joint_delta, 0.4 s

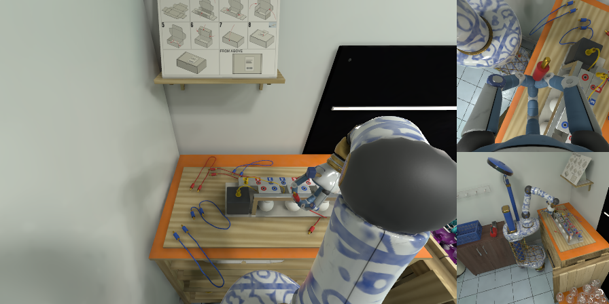R joints 1 10 -32 110 23 92 -33, 344 -63 1130, -23 52 -82, 96 -3 -28, 0, tips 0 -4 134, 3 8 134, -6 4 134. Torso joints 573. Base. Head 0 40. Camera 27 149 1607, 76 0 -65, 0 -100 0

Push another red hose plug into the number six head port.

R480465512504500513541536t500524475i471478459m531482460 B500500500
